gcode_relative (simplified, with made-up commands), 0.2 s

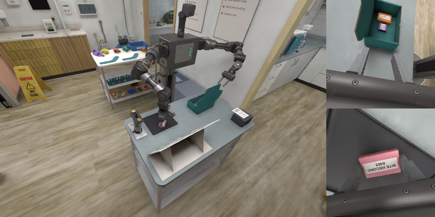R 504 -468 839, 0 0 -100, 67 -74 0, 75. L 502 182 1013, 1 -74 -67, -100 -2 0, 48. Base. Camera 1120 -905 1659, -61 43 -66, 54 84 4

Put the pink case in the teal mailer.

T1 G91 G1 X0.0 Y0.0 Z0.0 A0.0 B0.0 C0.0 S69.5
